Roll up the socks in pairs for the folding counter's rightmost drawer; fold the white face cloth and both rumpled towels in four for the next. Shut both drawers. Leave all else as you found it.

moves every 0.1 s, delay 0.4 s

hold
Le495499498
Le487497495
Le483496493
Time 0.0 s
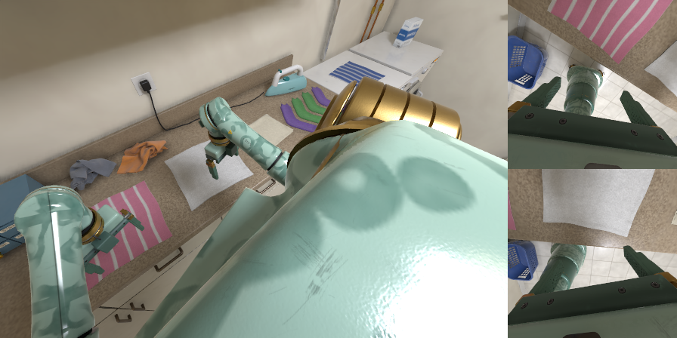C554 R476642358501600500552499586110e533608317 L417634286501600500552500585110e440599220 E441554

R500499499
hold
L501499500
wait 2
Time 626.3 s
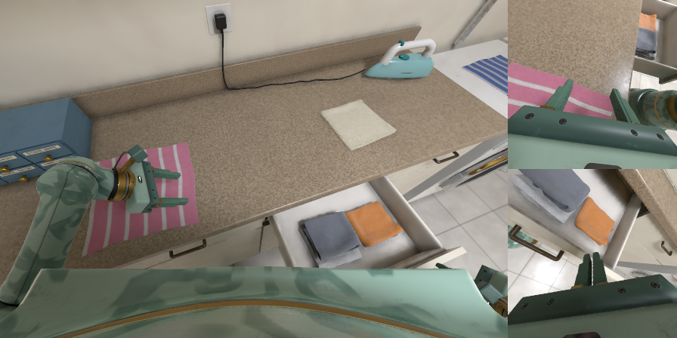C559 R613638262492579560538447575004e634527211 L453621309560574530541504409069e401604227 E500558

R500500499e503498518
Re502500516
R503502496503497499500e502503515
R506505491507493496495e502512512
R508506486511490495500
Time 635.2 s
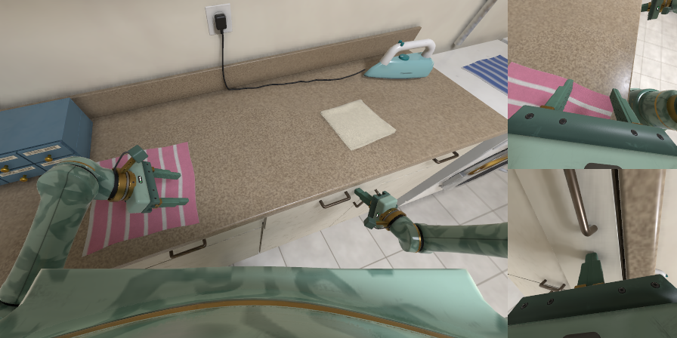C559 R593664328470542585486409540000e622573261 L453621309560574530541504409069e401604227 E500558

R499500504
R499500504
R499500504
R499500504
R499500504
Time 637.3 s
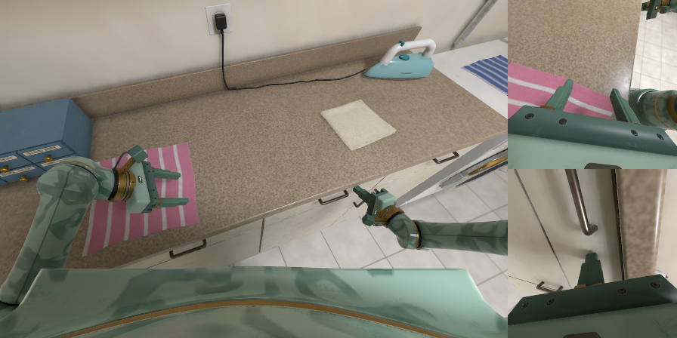C559 R592664328469542585485409540010e623572260 L453621309560574530541504409069e401604227 E500558

R511491470500499500514
R511491470
R511491470501500500513
R511491470
R511491470500500500511
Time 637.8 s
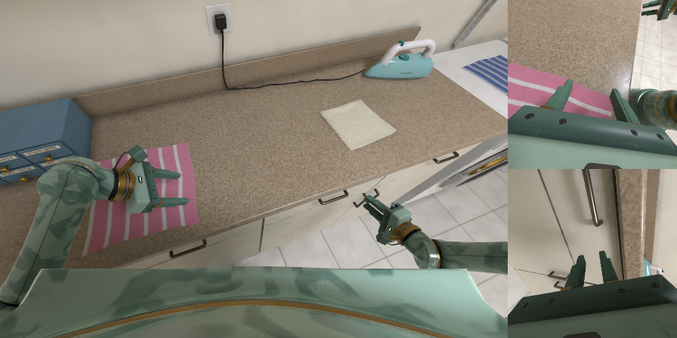C559 R598660313469542585485409540039e629567251 L453621309560574530541504409069e401604227 E500558

R511491472
R509492475500500501506
R507494480
R505496486
R503498493
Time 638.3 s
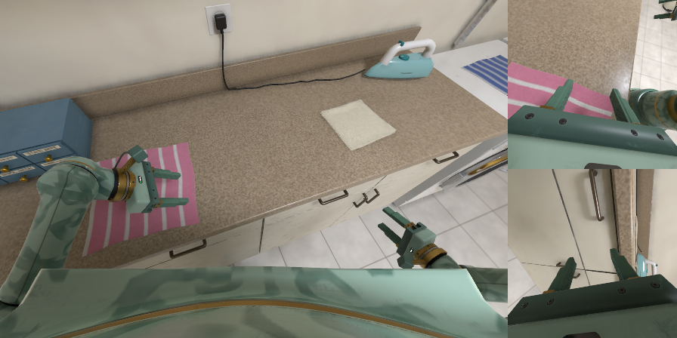C559 R604655298470542585485409540064e633561244 L453621309560574530541504409069e401604227 E500558

R501499498
hold
hold
hold
hold
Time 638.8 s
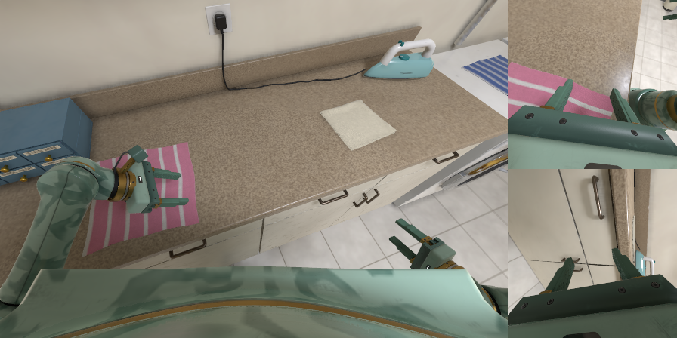C559 R606653290469542585486409540070e634559241 L453621309560574530541504409069e401604227 E500558

hold
hold
hold
hold
hold
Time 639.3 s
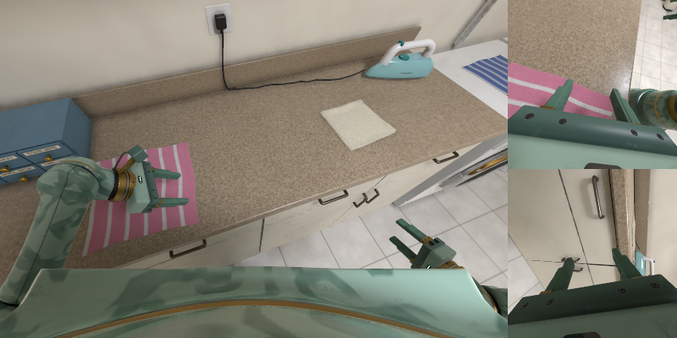C559 R606653290469542585486409540070e634559241 L453621309560574530541504409069e401604227 E500558

hold
hold
hold
hold
hold
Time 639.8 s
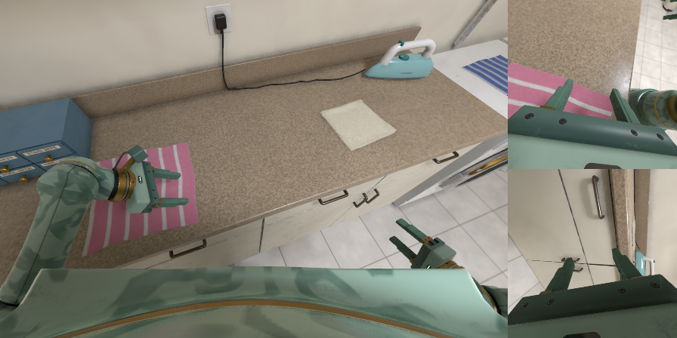C559 R606653290469542585486409540070e634559241 L453621309560574530541504409069e401604227 E500558

done
